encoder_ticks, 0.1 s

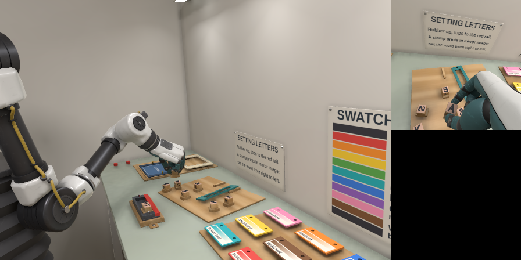R joints 7 5 110 -21 -80 74, 484 -318 102, 40 17 -90, 39 -92 0, 7, tips 15 29 124, 16 60 125, 7 44 67, -10 41 59, -22 41 53. Torso joints 423. Base. Camera -368 -767 409, 90 39 -18, 38 -92 -7
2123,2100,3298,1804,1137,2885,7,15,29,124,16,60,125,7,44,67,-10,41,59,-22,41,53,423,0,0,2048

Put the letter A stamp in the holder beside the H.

1974,2126,3470,1894,1150,2798,0,16,37,122,17,53,123,7,44,67,-10,41,60,-21,41,54,423,0,0,2048
